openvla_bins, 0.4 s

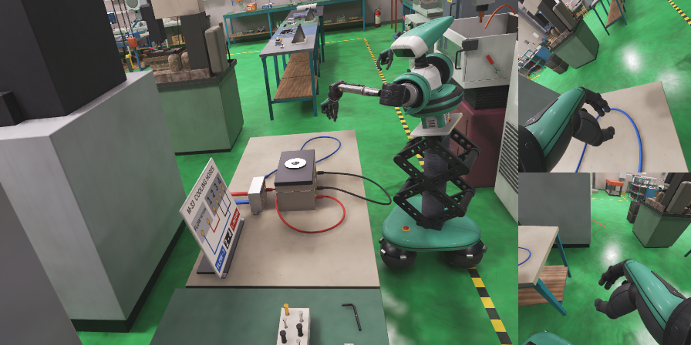R 754 -635 2378, -15 99 5, -81 -15 57, 26, tips 15 26 124, 24 67 125, 6 67 125, -10 40 66, -21 39 60. L 391 -290 2086, 16 87 47, 31 41 -86, 28, tips 15 -25 125, 24 -69 125, 7 -68 125, -10 -40 66, -21 -39 59. Base. Camera 880, -14 -88 -45

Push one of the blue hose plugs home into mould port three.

128 128 128 128 128 128 69 128 128 128 128 128 128 128 128 128 128 128 128 128 128 128 89 160 78 120 79 101 75 128 128 128 128 128 128 128 128 128 128 128 128 128 128 128 128 128 128
